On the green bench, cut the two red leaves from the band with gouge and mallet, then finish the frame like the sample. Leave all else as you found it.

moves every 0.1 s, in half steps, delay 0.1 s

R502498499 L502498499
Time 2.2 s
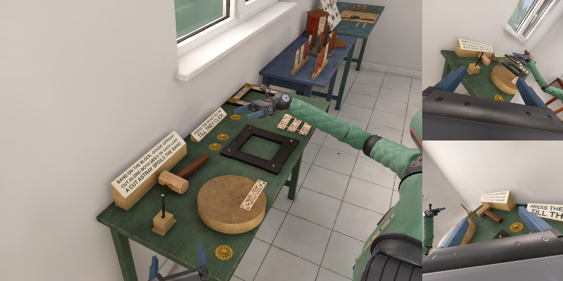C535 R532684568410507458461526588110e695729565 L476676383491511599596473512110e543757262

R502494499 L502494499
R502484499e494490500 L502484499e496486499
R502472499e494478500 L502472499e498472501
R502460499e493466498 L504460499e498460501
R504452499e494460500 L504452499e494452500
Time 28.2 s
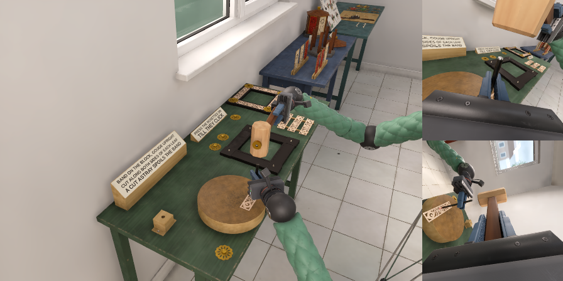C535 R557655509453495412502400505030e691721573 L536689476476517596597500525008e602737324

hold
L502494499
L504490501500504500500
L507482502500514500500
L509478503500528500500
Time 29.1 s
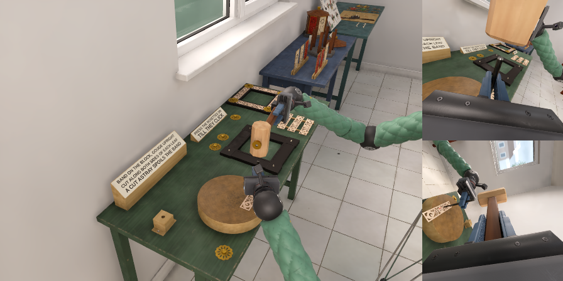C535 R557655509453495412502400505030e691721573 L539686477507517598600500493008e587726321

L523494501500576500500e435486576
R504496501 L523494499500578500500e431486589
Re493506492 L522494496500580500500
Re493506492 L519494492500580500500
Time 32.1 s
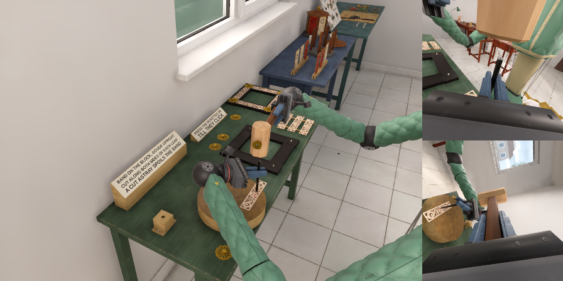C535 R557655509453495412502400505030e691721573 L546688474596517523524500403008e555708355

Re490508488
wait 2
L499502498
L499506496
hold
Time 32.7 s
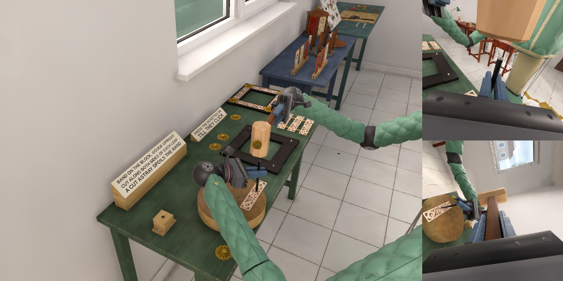C535 R557655509453495412502400505030e691721573 L546688474596517523524500403008e555708354

L502500499
L502500499
L502504499
hold
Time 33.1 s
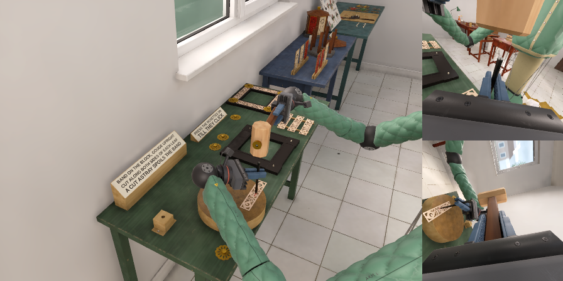C535 R557655509453495412502400505030e691721573 L546689473596517523524500403008e555709354

hold
L502502501
hold
hold
R504410486476502511500
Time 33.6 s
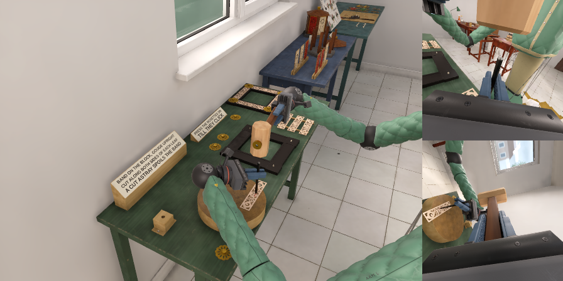C535 R557655509453495412502400505030e691721573 L546689473596516523524500403008e555709354

R507364475465502515500
R507518475502502499500
R505706488548500479500
R506654505533500486500
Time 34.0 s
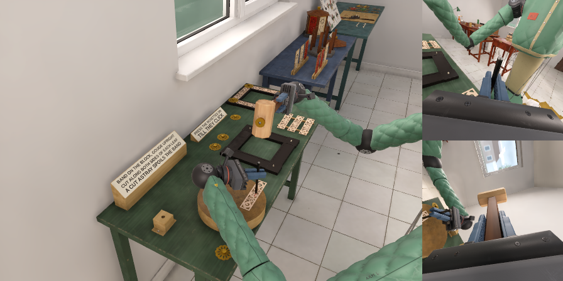C535 R557653505451493413503400507030e693721573 L546689473596516523524501403008e555709355

R506456507485498506500
R499346496472500510490
R501326496470500513490
R503518495511500495490
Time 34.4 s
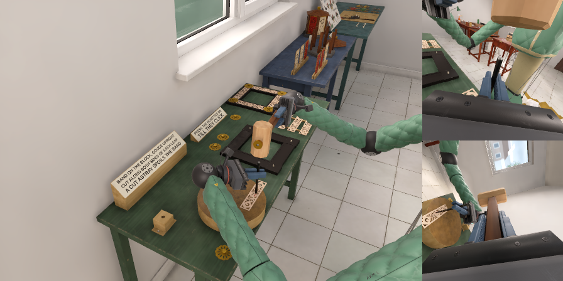C535 R557645506452483414508402516030e686725567 L546689473596516523524500403008e555709355

R502704499550500479490 L502502499499500502500
R504656507535500483500
R506464505487500506500e487502491
R500346494472498510490e439486493
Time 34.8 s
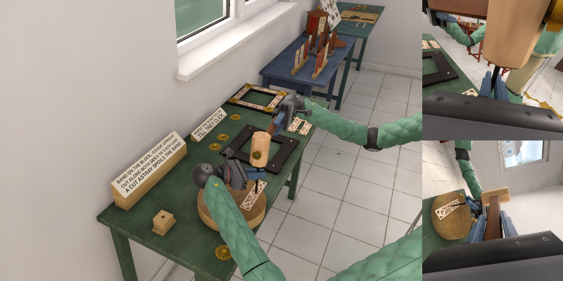C535 R558663506451495413503400505030e693725569 L546689474596517523523500403008e555709354

R501330498470498513490e429486486
R503514495510500497490e498490509
R502704499550502479490e563482542
R506656507535500483500e550492527
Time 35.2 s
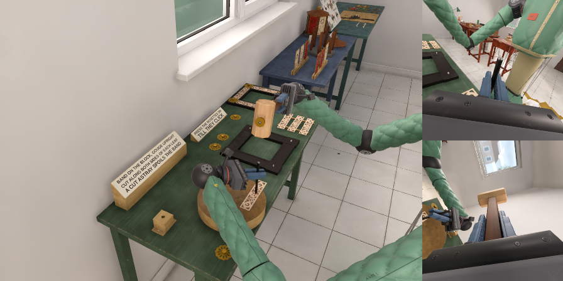C535 R557660505451499413501400500030e693721573 L546689473596516523523500403008e555709355

R506468507489500505500e487512483
R500348494470500511490e436502475
R501326496467500514490e426494476
R503522495509498495490e501490510
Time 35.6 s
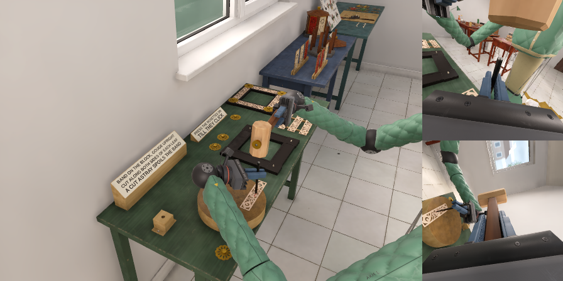C535 R557641506452481414508402518030e686724568 L545689473596516523524500403008e555709355

R504704501550500479490e563482542
R507660508537500483500e550490529
R506464507487500506500e486512479
R500350494472500510490e437498479
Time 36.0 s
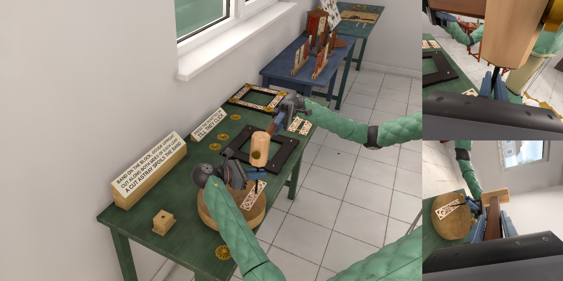C535 R558663506452495413502400504030e693724570 L546689474596517523523500403008e555709354

R501326496467500514490e426494476
R503516495507500496490e498492509
R502708499552500478490e563482542
R506662507537500483500e550490527
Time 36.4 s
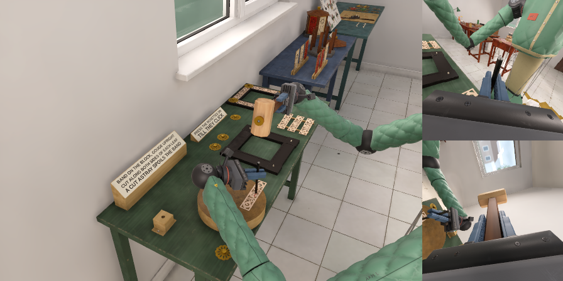C535 R557652505451492413503400507030e693721574 L545689473596516523523500403008e555709355

R506462507487498506500e484512480
R500350494470498511490e437498479
R501330496469500514490e429494477
R503520495509500495490e500492508
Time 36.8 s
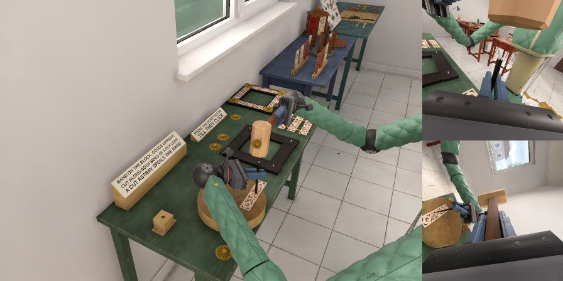C535 R557645506453483414507402516030e686723568 L546689473596516523524500403008e555709355

R503706503550500479490e563482542
R502650522533500486500e546488530
R501476531491498505500e486504489
R496432514490498501490e464490498
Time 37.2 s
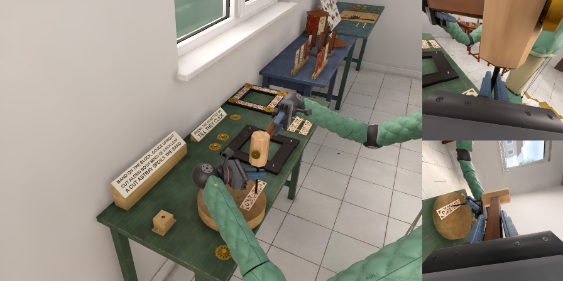C535 R558662508452496412503400503030e693723571 L546689474596517523523499403008e555709354

R497456505502500499490e476486505
R502492499504502499490
R504496501500502500490
R504498501498500501500
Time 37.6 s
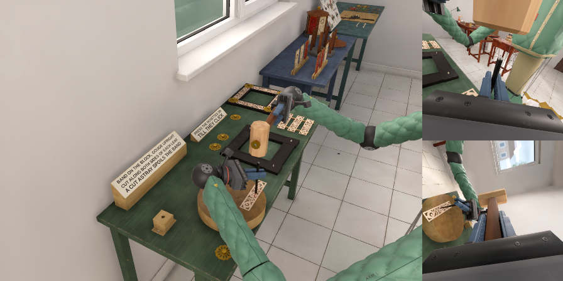C535 R557655509452496412502400504030e691720573 L546689473596516523524500403008e555709355

hold
hold
hold
hold
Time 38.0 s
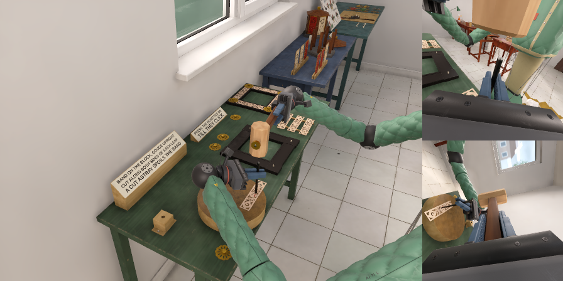C535 R557655509452497412501400503030e691720573 L546689473596516523523500403008e555709355

R500484513496502499500 L502498499
R496474528494502495500 L502494499
R486462550494506487500 L500486492501496502500
R473456558492508479500 L497480482501490502500
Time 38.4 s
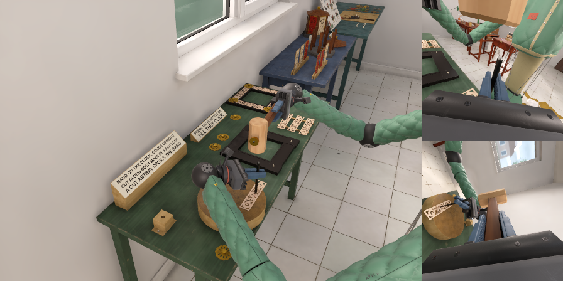C535 R555652515451498413496400505030e690717576 L545689473596517524524500403008e555708354

R450464550491512469500 L491482463500478500500
R430484531490516459500 L487488448500470500500
R415498517490518451500 L478490433500462500500
R412504512488518451500 L477490430502460499500
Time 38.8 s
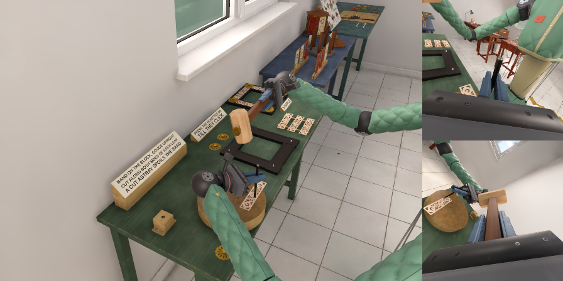C535 R542648523442509419469406511030e683703585 L542686464589518542543500410008e559707337

R410508512487520450500 L476492428502460499500e540484388
R409510510487520450500 L476492428500460500500
R411512508487520450500 L475492430499460498500
R411518503487520450500 L475492430499460498500
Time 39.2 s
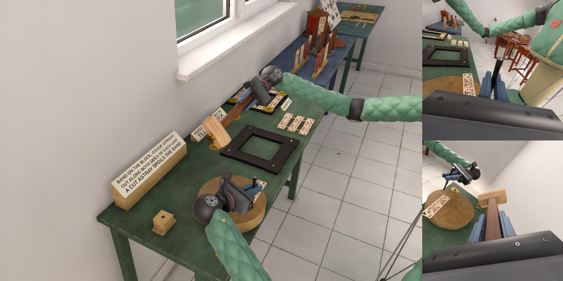C535 R523651525438527426439425525030e670688589 L536685449573517566567500426008e569702312

R411528495489518449500 L478492432500462500500
R409536489489518449500 L479492435501464502500
R406540486487520450500 L483494451500472500500
R408540486487520450500 L489494470500482500500
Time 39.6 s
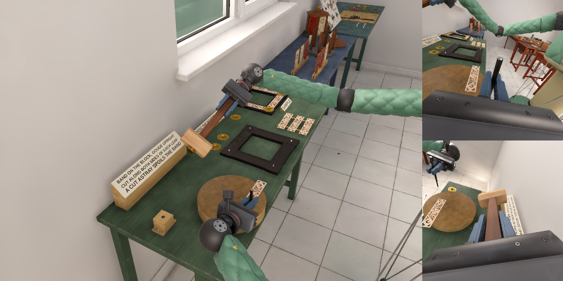C535 R504659524442545432420454538030e653675586 L531684436555517582583500444008e579695293

R408542486487520450500 L496494487
R412542484488520451500
R420548484489518455500
R433556484491516463500
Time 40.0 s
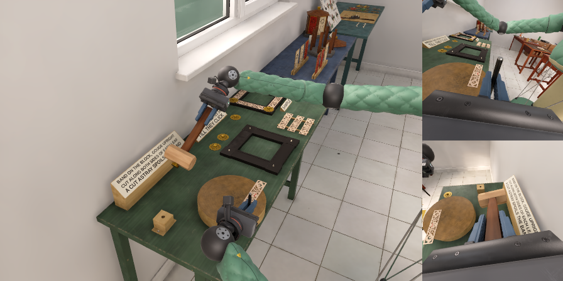C535 R485669522453560436415489552030e633665575 L530684434552517584585500447008e580694290

R459576489493510477500
R482590495497506488500
R499594502
R506582507
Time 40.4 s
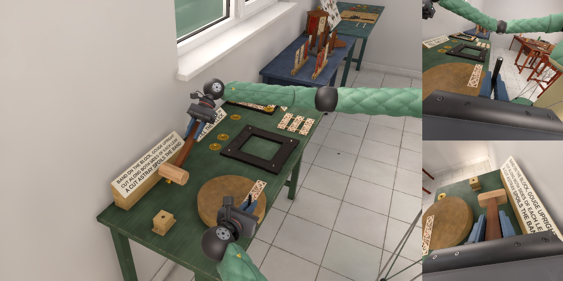C535 R478687520457565437418500557030e628668568 L531684434552517584585500447008e580694290

R512570511
R516566518
R519584522
R516592520
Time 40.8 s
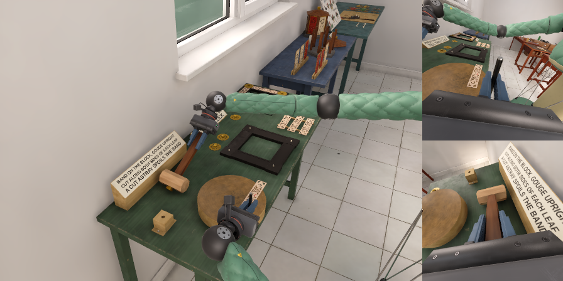C535 R481701524455562435418500557030e632677568 L531684434552517584585500447008e580694291

R513584515
R511580507
R507564502
R504546499
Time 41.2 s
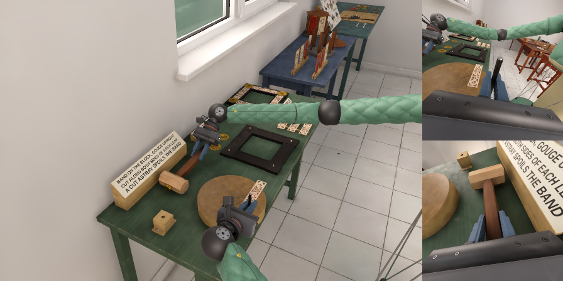C535 R483716527456563436418500557030e634683566 L530684434552517584585500447008e580694291

R503530497
R503516497
R504508499
hold
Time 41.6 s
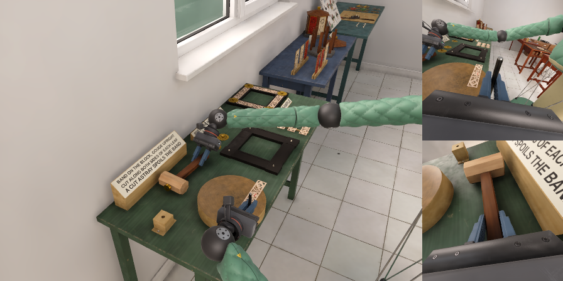C535 R483721527456563436418500557030e634685565 L531684434552517584585500447008e580694291

hold
hold
R502498499503498497518
hold
R502496499
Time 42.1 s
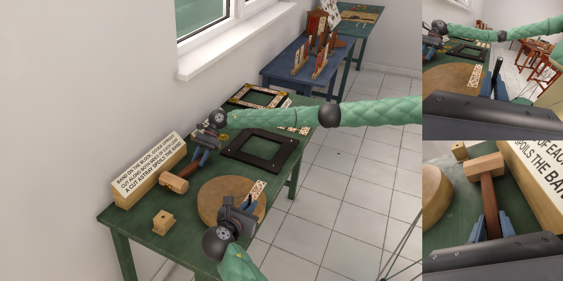C535 R483721527457564436417500556042e634684565 L531684434552517584585500447008e580694291

R502492501
R504486501
R507476502
R512452505
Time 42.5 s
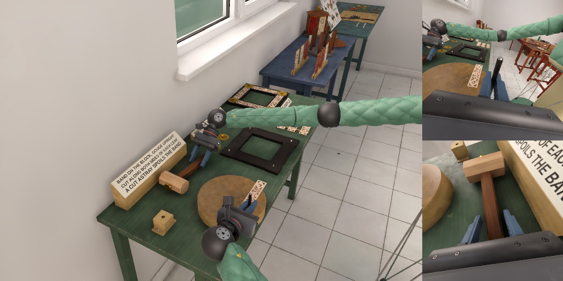C535 R483720526457564437417500556048e634683566 L530684434552517584585500447008e580694291

R520430504504500499500
R538430487511500495500
R557444460519498488500
R574462434528498481500
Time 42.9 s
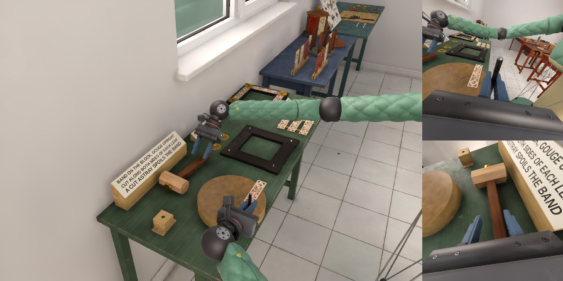C535 R488708525459569440417500556048e637677573 L531684434552517584585500447008e580694290

R584476417534496480500
R586484410536496479500e485460505
R587484407535496477500
R589484407534496475500
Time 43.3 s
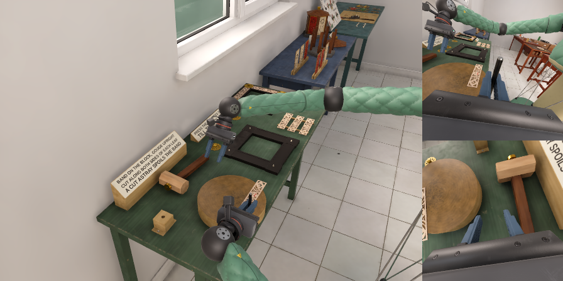C535 R506703505473588460416499554048e637667578 L530684434552517584585500447008e580693290

R588484411535496477500
R590484409537496477500
R588488409535496477500
R586500410531496478500
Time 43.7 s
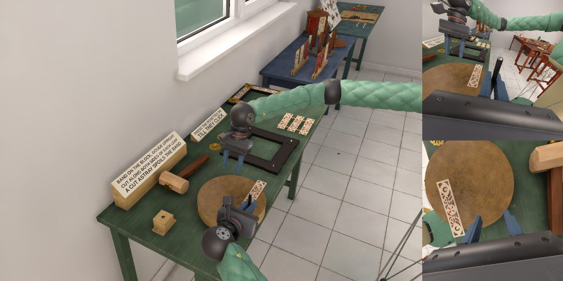C535 R522701489487597480415499552048e629657574 L531684434552517584585500447008e580694291

R579512416528498481500
R566522433521498486500
R548524450514498490500
R527522473507498494500
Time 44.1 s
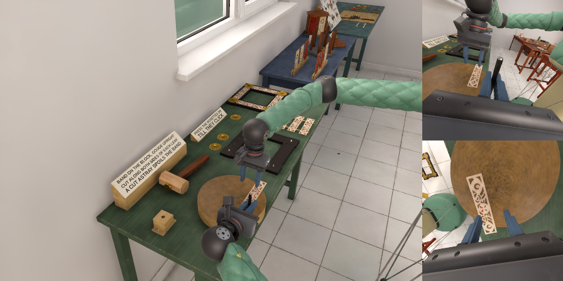C535 R536704474498600498414500551048e622654567 L530684434552517584585500447008e580694291

R513514488
hold
R504498501500500500500
hold
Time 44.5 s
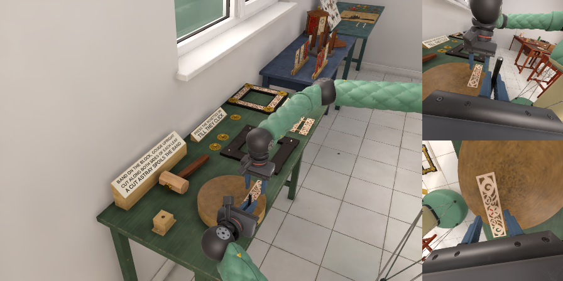C535 R538707471500600500413500550048e622655566 L531684434552517584585500447008e580694291

hold
hold
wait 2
R500504500
R500512500
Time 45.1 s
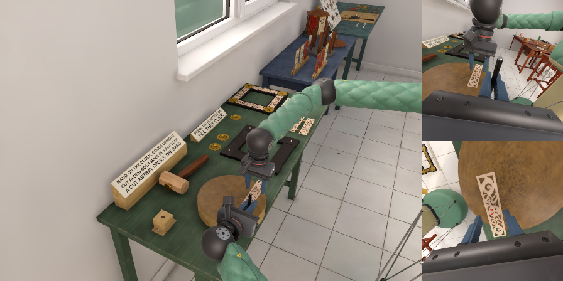C535 R538708471500600500413500550048e622655566 L531684434552517584585500447008e580694291

R499520498
R499522498500502500500
R502518499
hold
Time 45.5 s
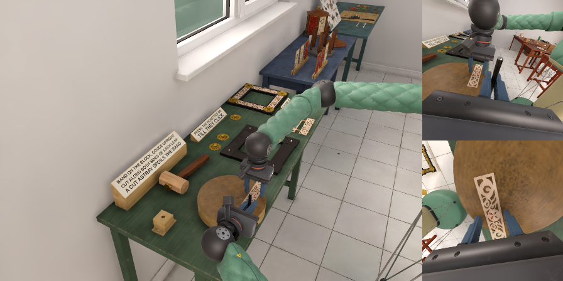C535 R537712471500600500414500551048e622658565 L530684434552517584585500447008e580694291

R502502501
R502498499
hold
hold
R502498501
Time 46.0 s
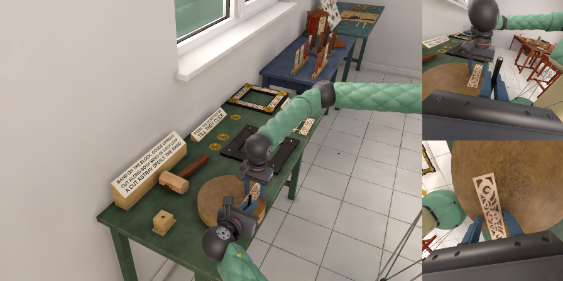C535 R537713471500600500414500551048e622658565 L531684434552517584585500447008e580694291

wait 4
R504498499
R504500499
hold
hold
hold
R502498501500500500486
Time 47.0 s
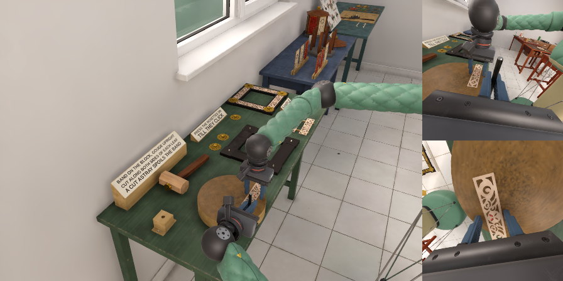C535 R538713471500600500414500551048e622658565 L531684434552517584585500447008e580694291

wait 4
R502500501500500500497
hold
hold
R502498501
R502496501500502500500
R502492501500514500500
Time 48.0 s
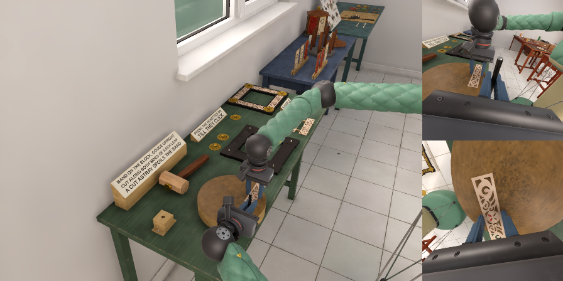C535 R538713471500600500414500551036e622658565 L531684434552517584585500447008e580694291

R502490499500534500500
R504490499500564500500
R504492499500590500500
R502494499501608502500
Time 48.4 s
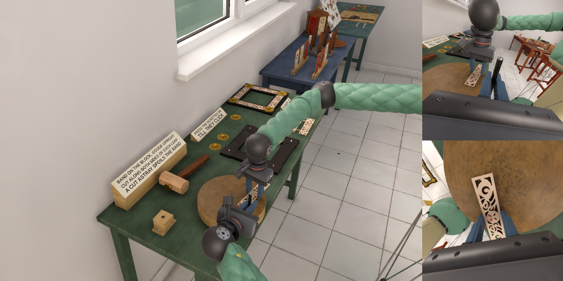C535 R538712471500600500435500576036e622660565 L530684434552517584585500447008e580694291

R502496501501616502500
R502496501500618500500
R502496501500618500500e501542481
R502496499500616500500
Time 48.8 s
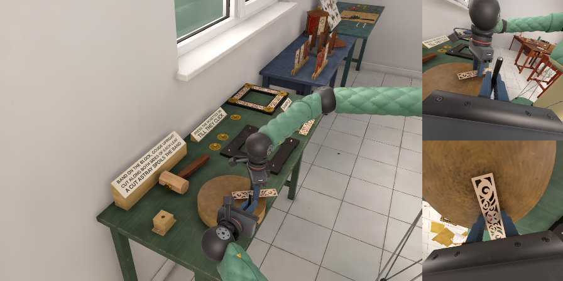C535 R538712471500600500511500599036e623667563 L531684434552517584585500447008e580694291

R504498499500618500500
R502496499501618502500
R502498501501620502500
R502498501500618500500
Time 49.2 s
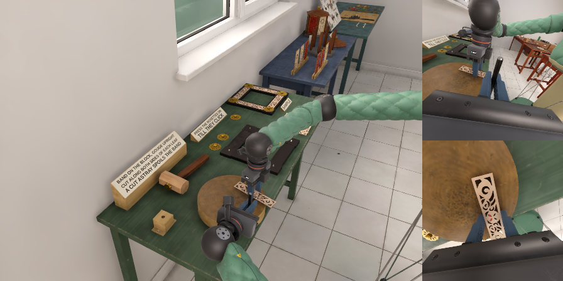C535 R538712471500600500581500559036e625675561 L530684434552517584585500447008e580694291

R502498501500618500500
R502498499500616500500
R502498499500608500500e505550469
R502500501500580500500
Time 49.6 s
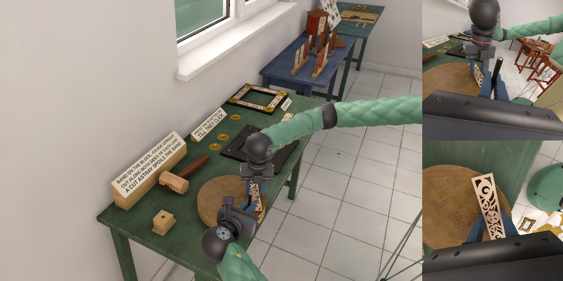C535 R537712471500600500598500480036e626684556 L530684434552517584585500447008e580694291

R504502501500552500500
R502502501500526500500
R502502499
hold
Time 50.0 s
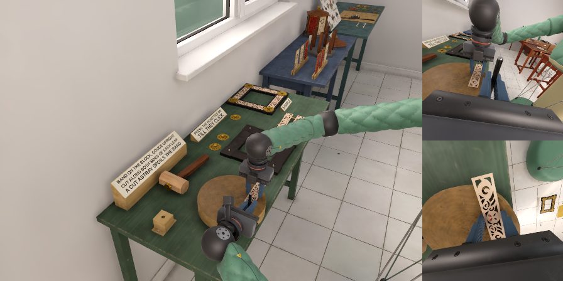C535 R538713471500600500586500449036e627688554 L531684434552517584585500447008e580694291

hold
hold
R502496501500500500512
hold
hold
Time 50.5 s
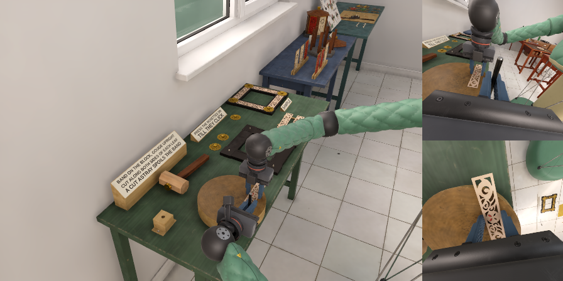C535 R537713471500600500586500449040e627688554 L531684434552517584585500447008e580694291

hold
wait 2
R504494501500498500500
R504488501500494500500
R501476502501480502500
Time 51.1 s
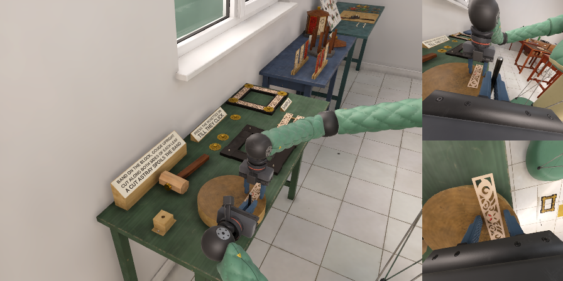C535 R538712471500600500587500451048e627688555 L530684434552517584585500447008e580694291

R497464505502456501500e478442517
R491458517505430503500e474408533
R481462533509410503500e479406533
R473470543511398503500
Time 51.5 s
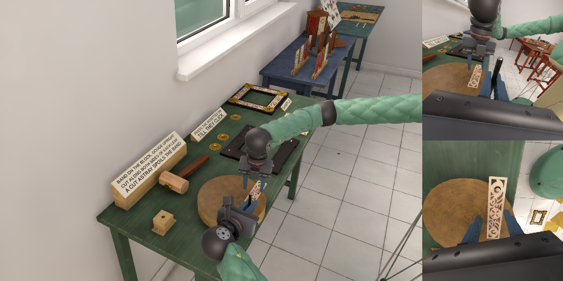C535 R535705474498600503600502494048e624672561 L530684434552517584585500447008e580694291

R469480549514394504500
R465482552514392506500
R462482553515392508500
R454482562512396513500
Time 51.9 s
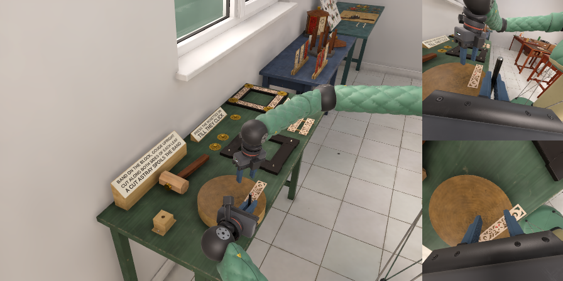C535 R528702485489599509576502565048e624659567 L530684434552517584585500447008e580694291

R446484570508406521500
R435484584504410528500e545502547
R427482591498418536500e551520545
R423484594495422539500
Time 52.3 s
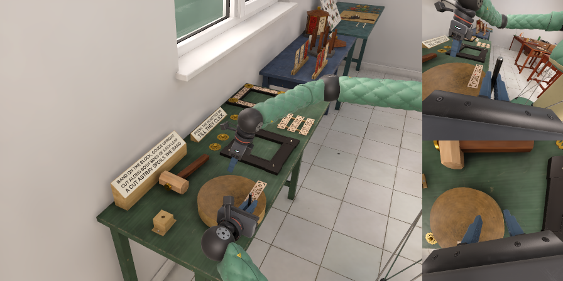C535 R512699503465594496515509598048e633656577 L531684434552517584585500447008e580694291

R423482594495424539500
R431484585494428537500
R438482579496434535500
R441484576495438533500
